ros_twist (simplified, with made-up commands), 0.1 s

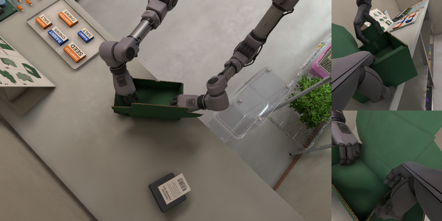R 676 -15 943, -17 10 -98, 53 85 0, 55, tips 15 12 124, 24 82 125, 5 82 125, -14 82 121, -36 83 109. L 547 161 866, 1 -23 -97, -63 75 -19, 15, tips 16 -32 123, 22 -62 125, 5 -62 125, -12 -57 121, -32 -68 109. Base. Camera 975 252 1961, -31 -10 -95, -64 76 13

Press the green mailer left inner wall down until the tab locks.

right_twist: {linear: {x: 0.008, y: 0.009, z: 0.022}, angular: {x: -0.31, y: -0.28, z: 0.04}}
right_gripper: {position: 0.055}
right_thumb: {thumb_x: 0.000, thumb_y: 0.000, thumb_z: 0.000}
right_index: {index_x: 0.000, index_y: 0.000, index_z: 0.000}
right_middle: {middle_x: 0.000, middle_y: 0.000, middle_z: 0.000}
right_ring: {ring_x: 0.000, ring_y: 0.000, ring_z: 0.000}
right_little: {little_x: 0.000, little_y: 0.000, little_z: 0.000}
left_twist: {linear: {x: 0.006, y: 0.004, z: 0.006}, angular: {x: 0.00, y: 0.00, z: 0.00}}
left_gripper: {position: 0.009}
left_thumb: {thumb_x: 0.004, thumb_y: -0.015, thumb_z: -0.004}
left_index: {index_x: 0.000, index_y: 0.000, index_z: 0.000}
left_middle: {middle_x: 0.000, middle_y: 0.000, middle_z: 0.000}
left_ring: {ring_x: 0.000, ring_y: 0.000, ring_z: 0.000}
left_little: {little_x: 0.003, little_y: 0.011, little_z: 0.002}
cmd_vel: {linear: {x: 0.000, y: 0.000}, angular: {z: 0.00}}
